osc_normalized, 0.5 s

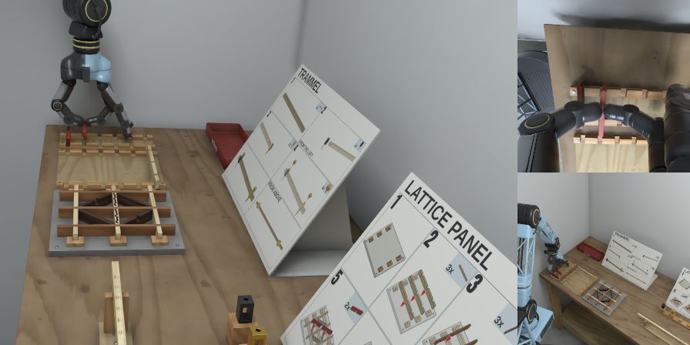R 583 102 28, 0 0 -100, 96 -28 0, 1, tips 0 -14 158, 30 103 174, 0 10 160, -30 95 176. Camera 115 -1386 569, 51 78 -38, 86 -50 11

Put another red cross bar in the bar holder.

[-0.008, 0.005, -0.096, 0.017, 0.021, -0.001, 1.00, 0.000, 0.000, 0.000, 0.000, 0.000, 0.000, 0.000, 0.000, 0.000, 0.000, 0.000, 0.000]
